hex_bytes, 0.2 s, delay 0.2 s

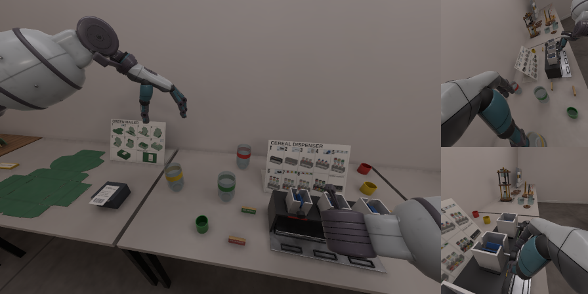R 416 505 277, 12 84 53, 98 -2 -19, 11, tips 22 36 153, 23 79 154, 9 56 78. L -201 203 507, -1 100 2, -90 0 -43, 110, tips 22 7 153, 30 -123 155, 6 -123 155. Base. Camera 689, 0 56 83, 100 0 0

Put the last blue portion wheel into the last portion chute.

800800800800800800E337FD7EF7F87FE813803800800800800800800800800800147800800800800800800800800800800800800
